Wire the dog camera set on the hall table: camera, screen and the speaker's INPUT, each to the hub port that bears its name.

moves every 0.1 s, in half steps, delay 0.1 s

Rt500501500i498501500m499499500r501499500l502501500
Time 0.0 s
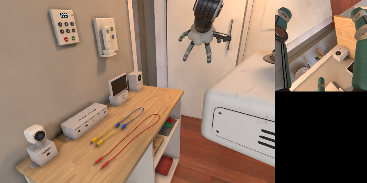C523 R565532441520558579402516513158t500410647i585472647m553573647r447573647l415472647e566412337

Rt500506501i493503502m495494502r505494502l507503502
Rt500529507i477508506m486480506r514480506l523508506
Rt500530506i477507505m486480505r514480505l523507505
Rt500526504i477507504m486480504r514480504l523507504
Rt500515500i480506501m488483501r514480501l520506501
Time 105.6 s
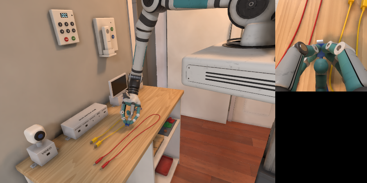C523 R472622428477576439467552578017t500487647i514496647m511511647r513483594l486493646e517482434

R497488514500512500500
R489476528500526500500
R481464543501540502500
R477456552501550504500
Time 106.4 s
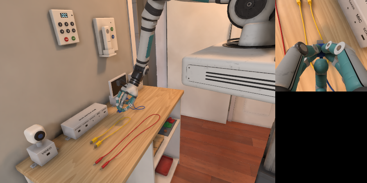C523 R462610447447576462514552584017t500487647i514496647m511511647r513483594l486493646e524471437

R461486573501560504500
R462488569501556502500
R462492552501544502500
R458494535501532502500
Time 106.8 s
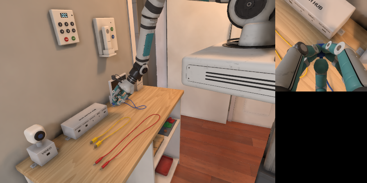C523 R453607463434574488548553570017t500487647i514496647m511511647r513483594l486493646e524469436

R448498512501516502500
R439500495
R437500488
R441500487
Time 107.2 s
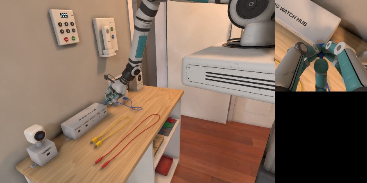C523 R441607466433574496554553565017t500487647i514496647m511511647r513483594l486493646e519472433

R461502492
R483504496
R506504501
R524506502
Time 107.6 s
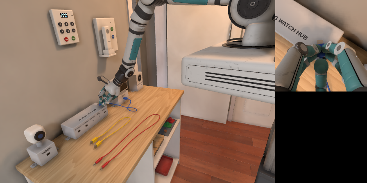C523 R433608464433574496554553565017t500487647i514496647m511511647r513483594l486493646e515475430

R524508502
R514506503
R506504501
R504502499
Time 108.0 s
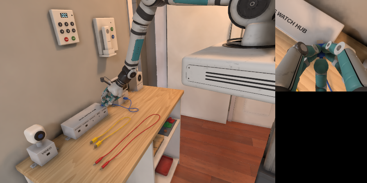C523 R436610465432574496554553565017t500487647i514496647m511511647r513483594l486493646e516476432

hold
hold
Rt500490500i505498500m501502499l497500499
Rt500486498m506508500l491497500
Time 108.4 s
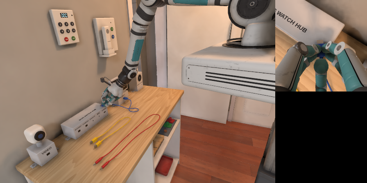C523 R437611465432574496554553565017t500487647i514496647m511511647r513483594l486493646e516476432

Rt500486498i505498500l490497500
Rt500495499m506508499l490497499
Rt500503501m501504500l497500500
Rt500506502m498501500l501502501
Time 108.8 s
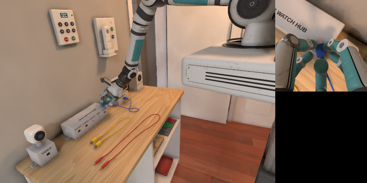C523 R437611465433574496554553565032t500474645i519494647m517519646r513483594l476490645e516476432

hold
Rm497498500
Rm498499500l501502500
hold
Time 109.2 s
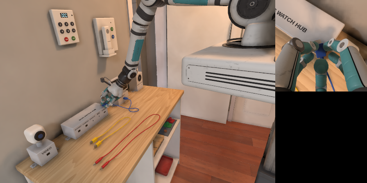C523 R437611465433574496554553565028t500479647i519494647m514518647r513483594l478492647e516476432

hold
R507498504497490503500
R511500507497478505500
R515500508496474507500
R513500505496476507500
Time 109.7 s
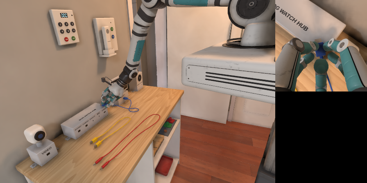C523 R437611465432572489548555568027t500479647i519494647m513518647r513483594l478493647e518478434

R512502503497480505500
R507504504497484505500
R506504501499490504500
hold
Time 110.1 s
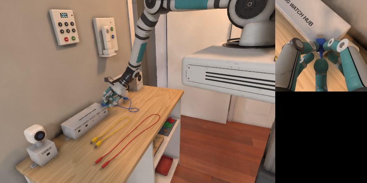C523 R439612466431569476534559573027t500479647i519494647m513518647r513483594l478493647e520484438

R502498499500500500500t500501500
Rt500502499
Rt500501500
hold
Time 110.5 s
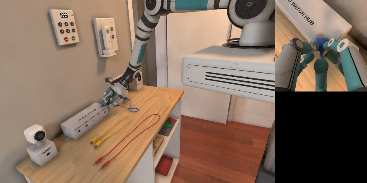C523 R440612466431568475532559574027t500480647i519494647m513518647r513483594l478493647e520484438

Rt500500499m494492500l509503500
Rt500501499m492489497l513504497
Rt500501498m491488496l514504496
Rt500501500m490486492l516505493
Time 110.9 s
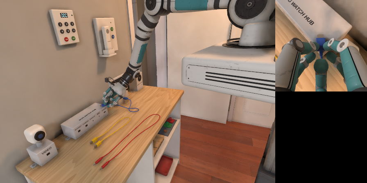C523 R439612466431568476533559574023t500480646i519494647m510513647r513483594l484495647e520484438

Rt500500501m492489493l514504493
Rt500499501m490486490l515505491
Rm489486488l515506490
Ri499501500m488487488l515507490
